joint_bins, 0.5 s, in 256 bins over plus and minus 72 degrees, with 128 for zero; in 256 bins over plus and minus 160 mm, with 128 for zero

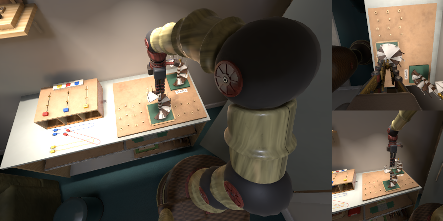R joints -14 0 25 99 0 56 -77, 521 122 271, 1 0 -100, 100 3 1, 13. Torso joints 251. Camera 42 180 876, 49 -10 -86, -19 -98 0

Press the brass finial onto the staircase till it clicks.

128 129 131 130 127 122 129 1 128
